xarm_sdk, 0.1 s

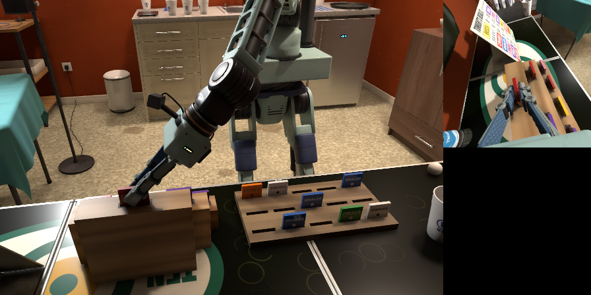R 612 -493 212, -2 -69 -72, -100 2 0, 15. Base. Camera 1135 -416 596, -85 15 -50, 18 98 -2
arm.set_servo_cartesian([611.8, -492.8, 211.6, 179.9, -43.9, -91.2])
arm.set_gripper_position(91)
base.move(0.0, 0.0, 0.0)

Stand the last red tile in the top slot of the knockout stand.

arm.set_servo_cartesian([611.8, -492.8, 220.7, 179.9, -43.9, -91.2])
